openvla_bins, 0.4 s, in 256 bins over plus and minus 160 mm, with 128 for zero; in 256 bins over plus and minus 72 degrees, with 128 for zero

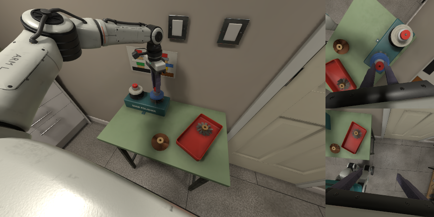R 383 91 151, 0 67 74, 93 28 -25, 128. L -36 -116 619, 0 67 74, -48 -65 59, 30. Base. Head 22 48. Camera 546, 0 -67 -74

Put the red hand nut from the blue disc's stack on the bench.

128 128 128 128 128 128 255 122 129 100 128 161 164 0 128 128 128 128 128
